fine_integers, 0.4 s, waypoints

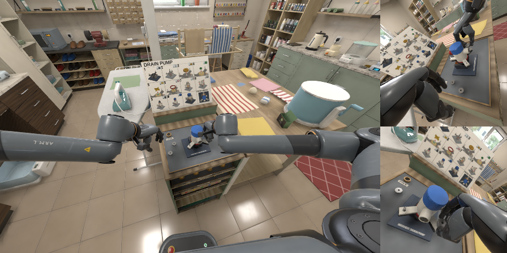R 530 -146 118, 0 1 -100, 100 3 0, 17, tips 17 30 123, 25 64 124, 6 63 124, -14 43 57. L 484 110 162, 0 0 -100, -83 55 0, 42, tips 17 -17 123, 26 -76 124, 6 -76 124, -13 -40 67. Base. Head -6 46. Camera 131 -9 619, 70 -8 -71, -11 -99 0
53000,-14612,11800,-21818,-22557,-86,1688,1667,3031,12345,2506,6394,12419,560,6345,12360,-1358,4312,5665,48436,11030,16162,14884,-27655,0,4174,1705,-1739,12315,2617,-7570,12434,560,-7556,12446,-1312,-4034,6654,0,0,0,-1112,7944

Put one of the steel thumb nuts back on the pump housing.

53029,-14609,11282,-21821,-22567,-97,209,1782,3781,12177,2513,5924,12339,560,6164,12319,-1350,4321,5668,48432,11036,16165,14885,-27656,1,4193,1717,-1745,12317,2622,-7573,12432,560,-7573,12451,-1327,-3996,6601,-4,-1,1,-1131,7935
